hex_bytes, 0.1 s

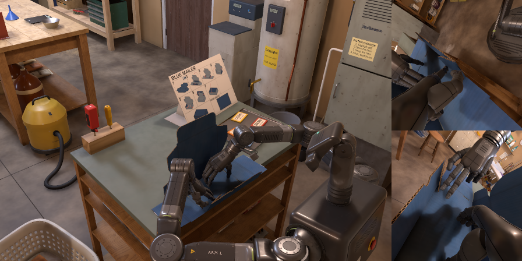R 113 998 1127, -6 99 9, -85 0 -53, 84, tips 14 -3 124, 19 97 125, 4 95 125, -12 97 122, -28 96 107. L -11 985 972, -37 93 7, -83 -30 -47, 47, tips 53 -88 72, 29 -148 91, 4 -153 101, -9 -33 67, -23 -33 62. Base. Camera 1874, 1 55 83, 100 -2 0

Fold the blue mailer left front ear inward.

8008008008008008002728008008008008008008008008008008008008008008008418C182C81687D7687EF8008008007F97F57EF800800800800800800800800800800800800
